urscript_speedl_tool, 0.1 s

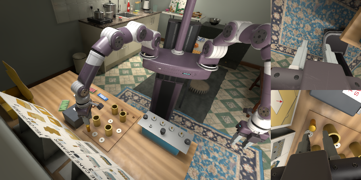R -226 639 488, 0 100 0, 2 0 100, 32. L 522 574 336, 0 100 0, -93 0 37, 38. Base. Camera 746, 4 64 77, 100 -6 0

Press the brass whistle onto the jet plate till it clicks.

speedl(in_tool([0.000, 0.000, 0.000, 0.00, 0.00, 0.00]), a=5) # right
rq_move(168) # right
speedl(in_tool([0.000, 0.004, -0.002, 0.00, 0.00, 0.00]), a=5) # left
rq_move(153) # left
set_base([0.000, 0.000, 0.00])
